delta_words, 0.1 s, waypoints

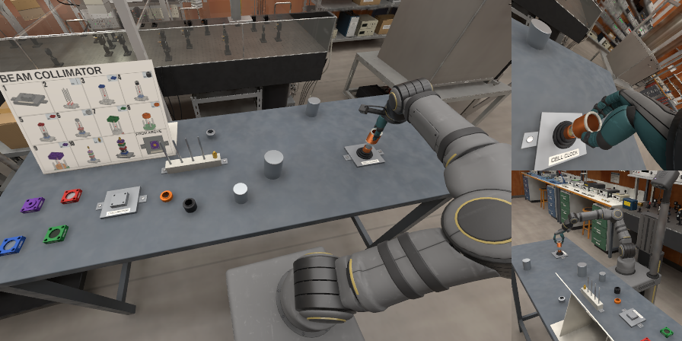R 383 438 507, 2 100 0, 52 0 85, 27, tips 12 18 104, 20 58 105, 5 56 105. Base. Camera 541, 0 78 63, 100 0 0

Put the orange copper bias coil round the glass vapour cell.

R down 27 near 1 tipaway 0 close 15t502519495i499489497m500491497
